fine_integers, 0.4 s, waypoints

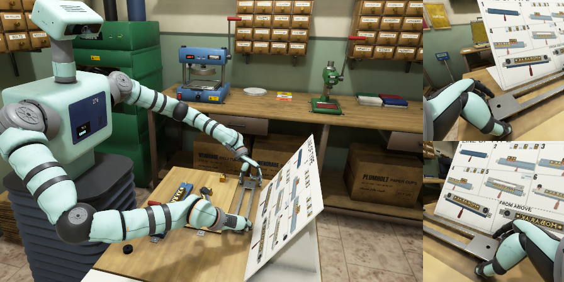R 612 -55 17, 4 61 -79, 100 0 5, 39, tips 13 4 105, 13 75 105, 5 37 62. L 613 214 16, 3 -62 -79, -100 0 -4, 39, tips 12 -4 104, 12 -75 106, 5 -36 62. Base. Camera 705 -784 631, -23 89 -40, 97 25 1
61207,-5476,1692,-18407,-18723,-6819,3940,1290,378,10457,1307,7501,10547,512,3654,6239,61341,21399,1643,18346,-18681,6751,3925,1234,-381,10448,1246,-7490,10550,534,-3643,6230,0,0,0

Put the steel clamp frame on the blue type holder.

61198,-5461,1718,-18391,-18652,-6763,2987,1292,874,10459,1309,7103,10548,487,3646,6166,61355,21400,1669,18350,-18682,6752,3048,1233,-767,10450,1248,-7092,10552,488,-3653,6079,61,15,5
